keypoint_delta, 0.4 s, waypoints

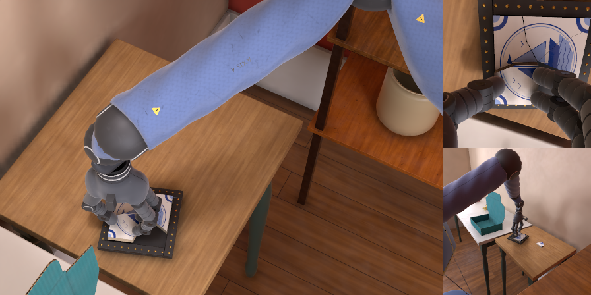R -155 1255 639, 1 100 -2, 99 -1 -15, 30, tips 0 -25 176, 15 27 178, -15 27 178. Base. Camera 1311, 2 84 54, 100 -2 0

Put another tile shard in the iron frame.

R501507500514500499485500503t500517493i500485495m500485495 B500500500
